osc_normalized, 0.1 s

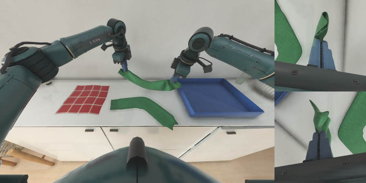R 503 -186 158, 25 11 -96, -91 36 -20, 2. L 598 70 168, 18 -7 -98, 92 -36 19, 3. Base. Head 0 43. Camera 112 0 440, 73 0 -68, 0 -100 0

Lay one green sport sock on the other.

[0.000, 0.000, 0.000, 0.000, 0.000, 0.000, 1.00, 0.000, 0.000, 0.000, 0.000, 0.000, 0.000, 0.96, 0.000, 0.000, 0.000, 0.000, 0.000]
